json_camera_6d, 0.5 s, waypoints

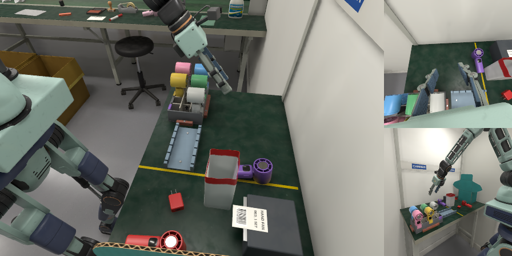R 89 -136 638, 60 63 48, 0 61 -80, 62. Base. Camera 1362, -1 -71 -71
{"arm": {"position": [0.089, -0.136, 0.638], "rotation": [0.797, -0.483, -0.363, 0.004, 0.606, -0.796], "gripper": 0.062}, "base": [0.000, 0.000, 0.000]}

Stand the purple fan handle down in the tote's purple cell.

{"arm": {"position": [0.181, 0.030, 0.574], "rotation": [0.987, -0.052, -0.155, -0.080, 0.675, -0.734], "gripper": 0.062}, "base": [0.000, 0.000, 0.000]}
